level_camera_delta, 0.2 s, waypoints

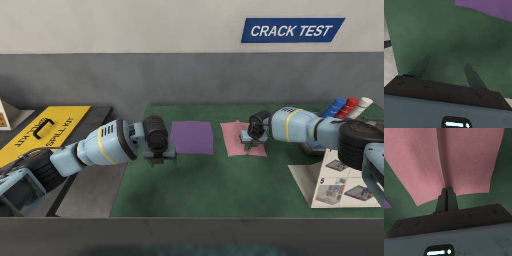R 290 619 450, 0 100 1, 100 0 -1, 3. L -118 533 309, -1 100 0, 100 1 -1, 84. Base. Head 0 46. Camera 641, 0 72 70, 100 0 0

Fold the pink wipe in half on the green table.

R500497477500500500503 L515505505 E499500
